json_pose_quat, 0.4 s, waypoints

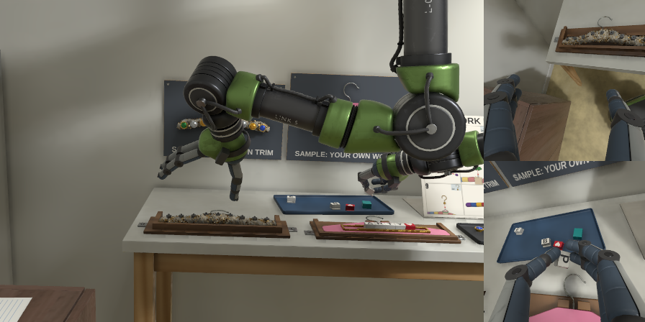R 404 -203 94, 74 -37 -57, -53 -84 -14, 9, tips 0 -14 145, 12 10 145, -12 14 147. L 414 338 169, 65 -2 -76, -45 -82 -36, 126, tips 0 75 145, 12 -74 147, -12 -74 147. Base. Camera -402 922 422, 75 -63 -20, -64 -77 4
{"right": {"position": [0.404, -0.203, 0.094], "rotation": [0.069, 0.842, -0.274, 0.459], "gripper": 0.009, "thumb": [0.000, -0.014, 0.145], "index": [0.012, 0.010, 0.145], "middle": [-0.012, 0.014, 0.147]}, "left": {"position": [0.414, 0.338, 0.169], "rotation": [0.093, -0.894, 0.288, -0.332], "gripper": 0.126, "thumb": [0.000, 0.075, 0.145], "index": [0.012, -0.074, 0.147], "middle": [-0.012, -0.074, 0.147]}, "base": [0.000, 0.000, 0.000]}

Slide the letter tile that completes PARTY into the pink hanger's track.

{"right": {"position": [0.383, -0.138, 0.085], "rotation": [-0.014, 0.882, 0.008, 0.471], "gripper": 0.000, "thumb": [0.000, -0.010, 0.143], "middle": [-0.012, 0.007, 0.145]}, "left": {"position": [0.415, 0.338, 0.169]}}
